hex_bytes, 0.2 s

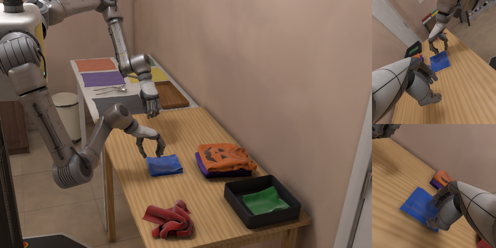R -111 894 1532, 12 99 3, 96 -12 24, 37, tips 14 24 134, 25 77 135, 6 77 136, -11 78 132. L -143 824 1771, 0 100 0, -48 0 88, 35, tips 14 -25 134, 25 -77 135, 6 -76 135, -12 -77 131. Base. Camera 1747, 2 44 90, 100 -4 0

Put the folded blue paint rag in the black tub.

80B7E987E800800800A5A800800800800800800800800800800800800800800800800800800A9D800800800800800800800800800800800800800800800
